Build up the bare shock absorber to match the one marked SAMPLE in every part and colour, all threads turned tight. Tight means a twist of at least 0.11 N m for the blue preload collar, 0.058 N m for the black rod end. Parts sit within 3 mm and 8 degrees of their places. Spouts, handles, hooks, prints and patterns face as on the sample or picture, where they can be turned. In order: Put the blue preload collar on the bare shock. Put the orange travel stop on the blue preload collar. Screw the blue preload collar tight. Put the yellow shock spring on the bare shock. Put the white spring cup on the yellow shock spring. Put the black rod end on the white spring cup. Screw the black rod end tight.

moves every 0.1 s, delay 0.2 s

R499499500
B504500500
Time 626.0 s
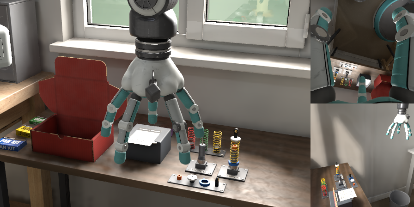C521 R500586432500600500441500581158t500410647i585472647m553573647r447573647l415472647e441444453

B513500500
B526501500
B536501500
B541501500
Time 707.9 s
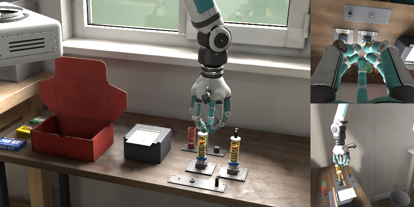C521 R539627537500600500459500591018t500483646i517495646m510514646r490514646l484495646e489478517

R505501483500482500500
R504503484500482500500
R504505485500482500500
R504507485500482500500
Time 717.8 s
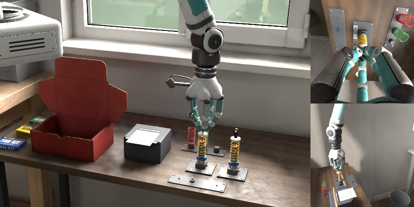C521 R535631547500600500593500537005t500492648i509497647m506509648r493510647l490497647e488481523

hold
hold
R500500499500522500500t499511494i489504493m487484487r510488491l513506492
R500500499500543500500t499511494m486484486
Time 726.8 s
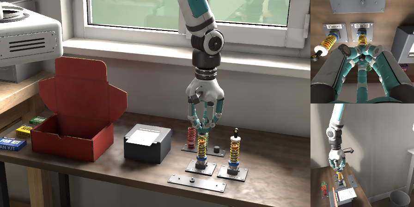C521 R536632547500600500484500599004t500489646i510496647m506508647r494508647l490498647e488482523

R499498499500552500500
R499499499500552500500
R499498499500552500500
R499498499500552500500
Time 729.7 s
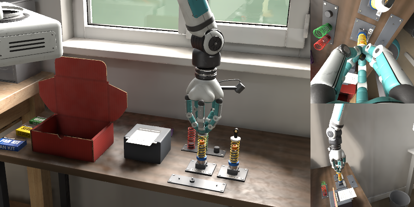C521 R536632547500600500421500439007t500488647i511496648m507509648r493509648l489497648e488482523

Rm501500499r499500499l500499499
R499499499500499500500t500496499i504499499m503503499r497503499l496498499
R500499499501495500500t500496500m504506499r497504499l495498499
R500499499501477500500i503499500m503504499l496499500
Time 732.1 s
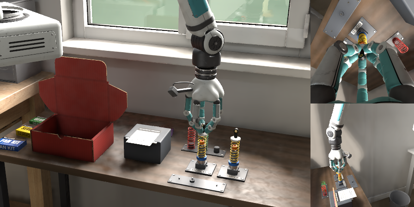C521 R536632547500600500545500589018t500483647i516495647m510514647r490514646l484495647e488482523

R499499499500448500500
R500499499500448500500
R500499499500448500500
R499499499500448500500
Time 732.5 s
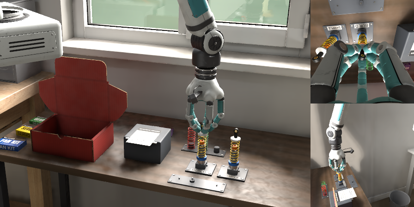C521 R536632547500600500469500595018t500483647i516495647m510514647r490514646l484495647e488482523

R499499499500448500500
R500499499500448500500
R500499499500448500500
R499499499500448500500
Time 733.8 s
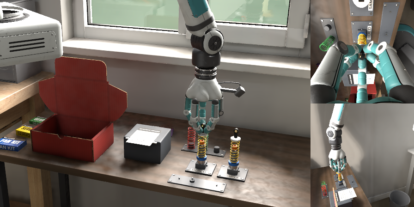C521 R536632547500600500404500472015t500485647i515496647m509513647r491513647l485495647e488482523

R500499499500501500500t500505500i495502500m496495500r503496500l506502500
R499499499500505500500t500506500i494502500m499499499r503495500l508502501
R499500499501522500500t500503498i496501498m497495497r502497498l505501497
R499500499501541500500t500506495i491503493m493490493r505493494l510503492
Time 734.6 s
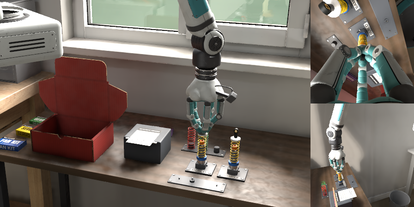C521 R536632547500600500406500534005t500490647i510496647m507509648r495509646l491497648e488482523

R499498499500552500500t500510494
R499498500500552500500
R500498500500552500500
R500498499500552500500
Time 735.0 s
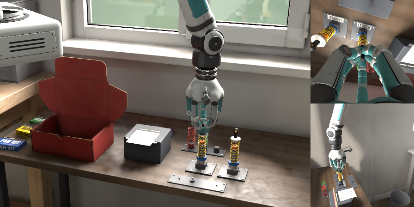C521 R536632547500600500458500591005t500490647i509496647m506509647r494509646l491497647e488482523

R500498500500552500500
R500498500500552500500
R500498500500552499500i487506491r506489492
R500498500500552499500
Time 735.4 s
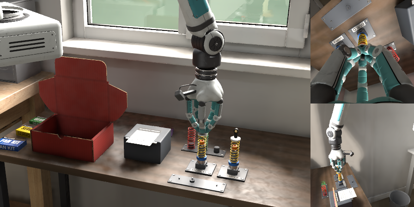C521 R536632547500600500534500594005t500490647i509496647m506508647r494509646l491497647e488482523

R500498500501552500500
R500498499501552500500
R500498499500552500500
R500498500500552500500
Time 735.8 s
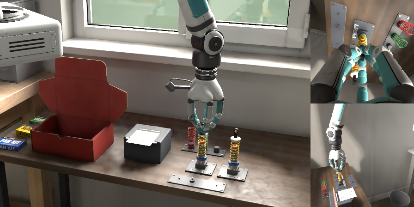C521 R536632547500600500594500533005t500490647i510496647m506508647r494508646l491497647e488482523

R500498500500552499500
R500498499500552499500
R500498499500552500500
R500498499500552500500
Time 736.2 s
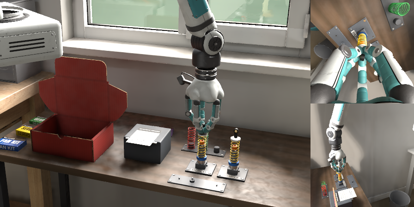C521 R536632547500600500594500466005t500490647i509497646m506508647r494509646l491497647e488482523

R500498499500552500500
R500498499501552499500i487506492m491487491r506489493l516507490
R500498499500552499500
R500498499500552500500
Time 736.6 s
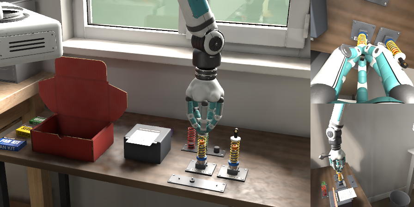C521 R536632547500600500542500409005t500490647i509497646m506508647r494509646l491497647e488482523

R500498499500552500500
R500498499500552500500
R499498499500552500500
R499498499500548499500
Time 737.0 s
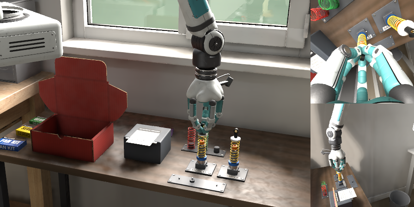C521 R536632547500600500465500406005t500490646i509497647m507509647r494509646l490497648e488482523

R499498499500530499500
R499498499500511500500
hold
hold
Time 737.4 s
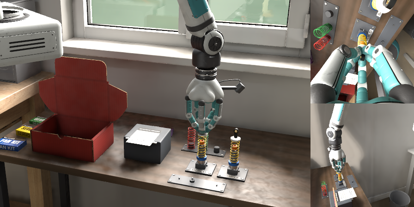C521 R536632547500600500421500439005t500490646i510497647m507509647r494509646l491497648e488482523

hold
hold
R499497498
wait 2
Rt500505497i493503496m495493496r503494497l509503495
R499497499500499500500t500499500i499500500m500499500r500499500l501500500
Ri501500500m500501500r500501500l499500500
R499498499500499500500m500501499r500501499
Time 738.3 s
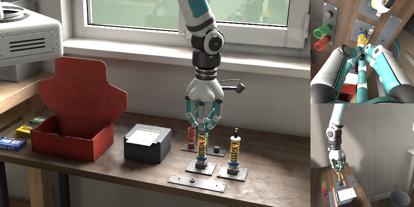C521 R536632547500600500421500439005t500490647i510497647m507509648r494509646l490497648e488482523

Rt500500499i500500499m500501499r499501499l499500499
R499499499500499500500t500499499i501500499m501501499
Rt500496499i504499499m503504500r497504500l496499499
R500499499500496500500t500496500i506499499m503504500l495498499
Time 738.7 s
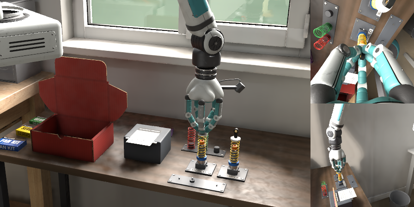C521 R536632547500600500421500438009t500488647i512496648m508510648r493510646l488496648e488482523

R500499499500478500500r498502500
R499499499500458500500i502500500
R499499499501449500500m500500499l499500500
R500499499501448500500
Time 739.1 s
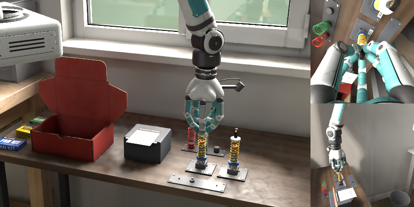C521 R536631547500600500431500427018t500484647i516495646m510514647r490514646l484495647e488482523

R500499499500449500500
R499499499500449500500
R499499499500448500500
R500499499500448500500
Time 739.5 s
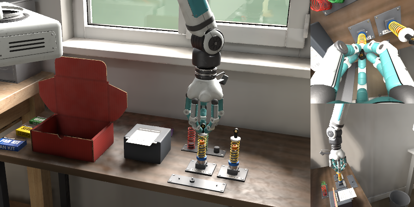C521 R536631547500600500511500401018t500483647i517495646m510514646r490513646l483495647e488482523

R500499499500448500500
R499499499500448500500
R499499499500448500500
R500499499500448500500
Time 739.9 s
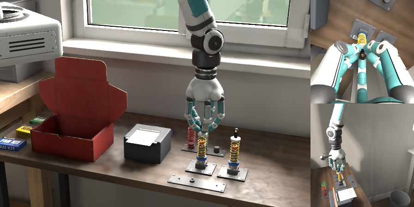C521 R536631547500600500572500431018t500483647i517495646m510514646r490513646l483495647e488482523

R500499499500448500500
R500499499500448500500
R499499499500448500500
R499499499500448500500
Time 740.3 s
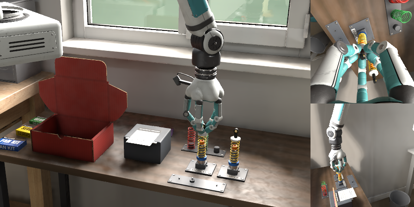C521 R536631547500600500600500502018t500483647i517495646m510514646r490513646l483495647e488481523

R499499499500449500500
R500499499500449500500
R500499499500448500500
R500499499500448500500
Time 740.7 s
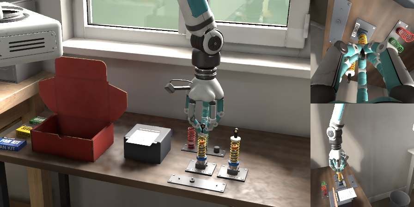C521 R536631547500600500570500572018t500483647i517495646m510514646r490513646l483495647e488481523

R499499499500448500500
R499499499500448500500
R499499500500448500500
R500499500500448500500
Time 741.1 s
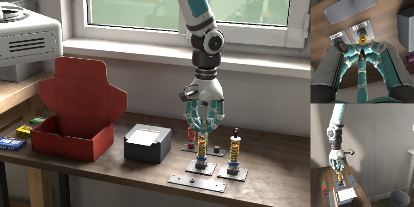C521 R536631547500600500498500600018t500483647i517495646m510514646r490513646l483495647e488481523

R500500499500448500500
R499500499500448500500
R499499499500448500500
R499499499500448499500
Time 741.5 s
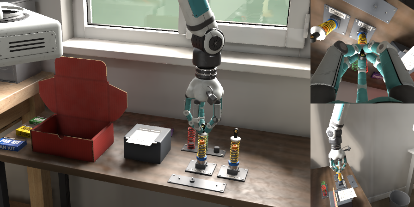C521 R536632547500600500422500562018t500483647i517495646m510514646r490513646l483495647e488482523

R499499499500449499500
R499499499500452500500
R500499499500470500500
R500499499500489500500
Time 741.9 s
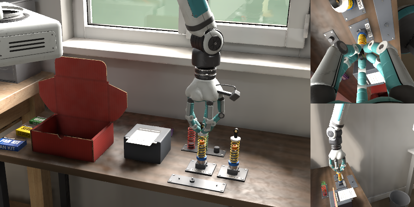C521 R536632547500600500400500499018t500483647i517495646m510514646r490513646l483495647e488481523

hold
hold
hold
hold
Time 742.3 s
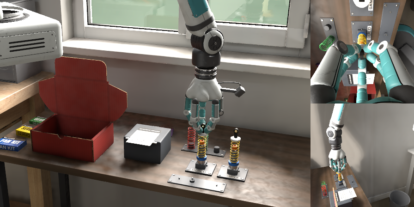C521 R536631547500600500404500471018t500483647i517495646m510514646r490513646l483495647e488481523

R500500499
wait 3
R499500499500501500500t500504500i497501501m498498501r502498501l504501500
Rt500505500i496501501m497497501r503497501l506502500
Rt500505500i495501500m497496500r503496500
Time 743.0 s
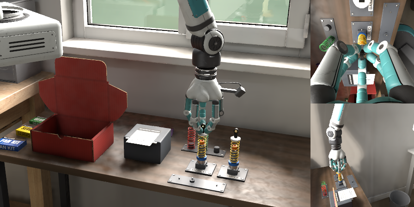C521 R536632547500600500404500472018t500483647i517495646m510514646r490513646l483495647e488482523

R500499500500501500500t500505500i493502499m496495499r504495499l506502499
Rt500501499i494502499m496495499r504495499l506502499
R499499499500504500500t500500499i494502499m497495499r502497499l507502500
R499499499501522500500t500504498i495501497m498496497r502496497l505501497
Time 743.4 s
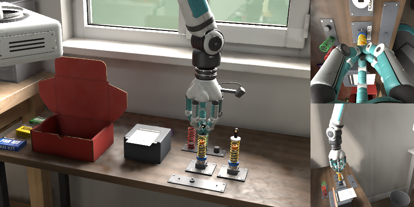C521 R536632547500600500404500473009t500488647i512496647m507510647r493510647l488496647e488482523

R500500499501542500500t500509496i490503494m495493494r505492494l510503493
R500500499500551500500t500512494i486505490m491489491r508489491l514504489
R499499499500552500500i486505490r508488492l515504490
R499498499500552500500
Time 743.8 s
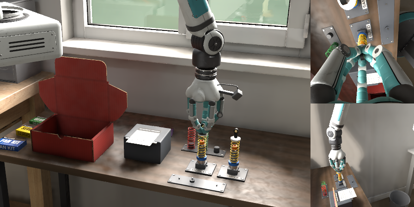C521 R536632547500600500401500516005t500490646i510496647m507508647r494509647l490497647e489482523

R499498499500552500500m490490492
R499498499500552500500r508489492
R499498499500552500500
R499498499500552500500
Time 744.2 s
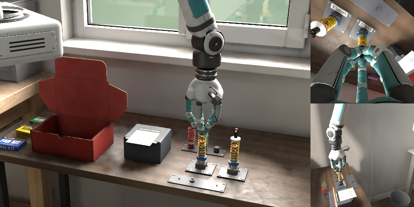C521 R536632547500600500434500575004t500490646i510496646m507508646r494508647l490497647e489482523

R499498499500552500500
R499498500500552500500
R499498500500552500500i487506492l515502491
R500498499500552500500
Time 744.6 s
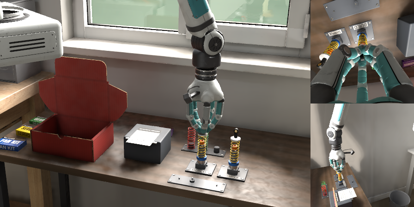C521 R536632547500600500506500600005t500490646i510496646m507508646r494508647l490497647e488482523

R500498499500552500500
R500498500500552500500
R500498500500552500500
R500498499500552500500
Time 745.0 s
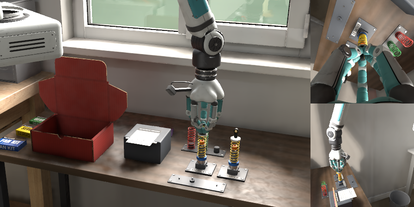C521 R536632547500600500575500566005t500490646i510497647m507508647r494508647l491497647e488482523

R500498499500552500500
R500498499500552499500
R500498499500552499500
R500498499500552500500
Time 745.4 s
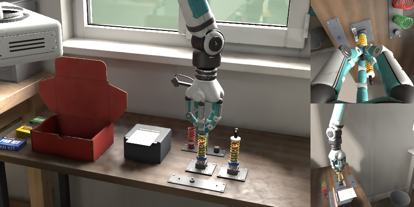C521 R536632547500600500600500494005t500490646i510497647m507508646r494508647l491496647e489482523

R500498499501552500500
R500498499501552500500
R500498499500552500500
R500498499500551500500i486504491m490490491l515504491
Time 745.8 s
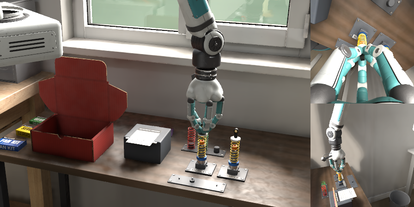C521 R536632547500600500566500425004t500490646i510497647m506508646r494508646l491496647e488482523

R500498499500551499500
R500498499500552500500
R499498499500552500500
R499498499500552500500
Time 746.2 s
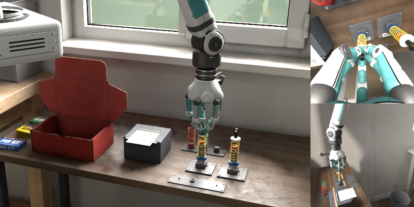C521 R536632547500600500494500400004t500490646i510496647m506508646r494508647l490497647e488482523

R499498499500549500500
R499498499500530500500
R499498499500511500500
hold
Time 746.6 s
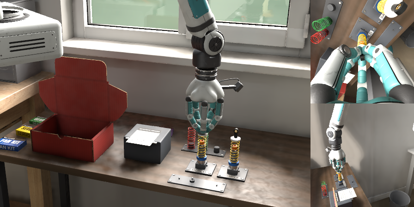C521 R536632547500600500426500432004t500490646i510496647m506508646r494508647l490497647e489482523

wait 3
R499497499
hold
hold
R499497499500499499500t500505497i493503496m495495496r505495496l508502495
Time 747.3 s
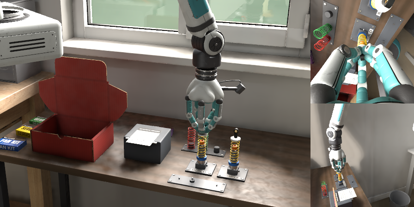C521 R536632547500600500420500440004t500490647i510496647m506508646r494508647l490497647e489482523

Rt500499500i499500500m500499500r500499500l501500500
R499497499500499500500i501500500m500501500r500501500l499500500
Rm500501500r500501500
R500498499500499500500t500500499i500500499m500501499r500501499l499500499
Rt500500499i501500499r499501499
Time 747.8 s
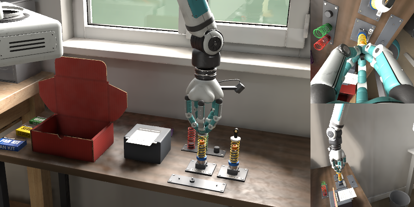C521 R536632547500600500421500439008t500488647i511496648m507509647r493509647l489496648e488482523

R499499499500499500500t500496499i504499499m503504499r497504499l495498499
R499499499500495500500t500495499m502503500r496504499
R499499499500478500500r498503500
R499499499500459500500
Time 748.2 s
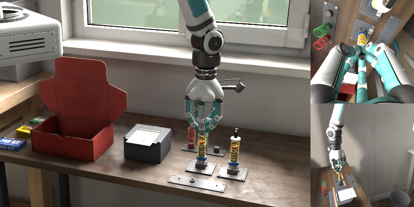C521 R536632547500600500422500438011t500486647i513495646m508511646r492511646l487496647e488482523

R500499499500450500500t500500501m501501501
R500499499500448500500
R499499499500448500500
R499499499500448500500l501500500
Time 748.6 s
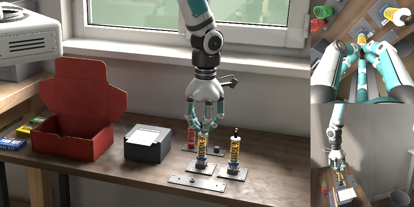C521 R536632547500600500463500407018t500482646i516495646m510513646r490514646l483494646e488482523

R500499499500448501500
R500499499500448501500
R500499499501448500500
R499499499501448500500
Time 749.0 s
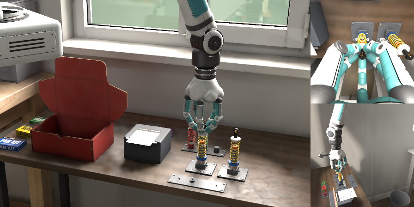C521 R536631547500600500540500408018t500483647i516495646m510513647r490514646l484494647e488482523

R499499499500449500500
R499499499500449500500
R500499499500448500500
R500499499500448500500
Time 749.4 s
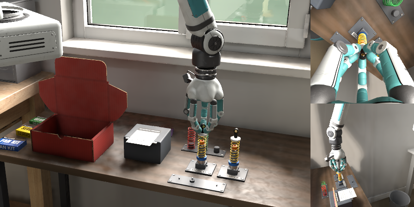C521 R536631547500600500593500463018t500483647i516495646m510513647r490514646l484494646e488481523

R499499499500448500500
R499499499500448500500
R500499500500448500500
R500499500500448500500
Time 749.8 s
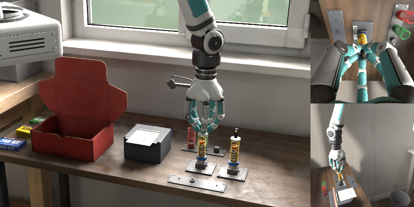C521 R536631547500600500592500540018t500483647i516495646m510513647r490514646l484494646e488481523

R499500499500448500500
R499499499500448500500
R499499499500448500500
R500499499500449500500
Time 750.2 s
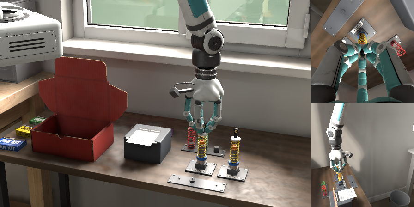C521 R536632547500600500537500593018t500483647i516495646m510513647r490514646l484494646e488482523

R500499499500449500500
R500499499500448500500
R499499499500448500500
R499499499500448500500
